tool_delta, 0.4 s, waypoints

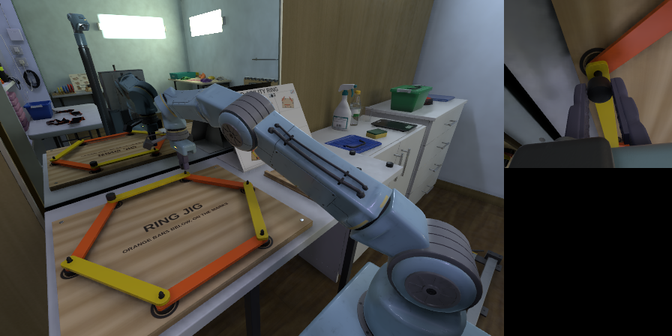R -243 325 708, 0 100 0, 64 0 -77, 23. Base. Camera 399, -1 44 90, 100 3 0

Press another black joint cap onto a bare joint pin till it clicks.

R499500517500499501477
